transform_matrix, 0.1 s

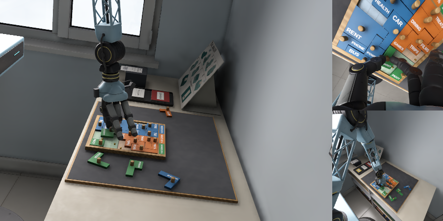R 537 100 65, 11 -1 -99, 56 -82 8, 9, tips 0 -16 176, 30 115 165, 0 16 178, -30 120 161. Base. Camera 622 -1199 706, 8 92 -39, 99 -2 15
matrix: 0.819 0.563 0.113 0.537 0.568 -0.823 -0.014 0.100 0.085 0.076 -0.993 0.065; gripper: 0.009; thumb: 0.000 -0.016 0.176; index: 0.030 0.115 0.165; middle: 0.000 0.016 0.178; ring: -0.030 0.120 0.161
base: 0.000 0.000 0.000

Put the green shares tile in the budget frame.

matrix: 0.824 0.556 0.111 0.537 0.563 -0.826 -0.041 0.101 0.069 0.097 -0.993 0.072; gripper: 0.000; thumb: 0.000 -0.012 0.174; index: 0.030 0.117 0.164; middle: 0.000 0.010 0.176; ring: -0.030 0.112 0.167
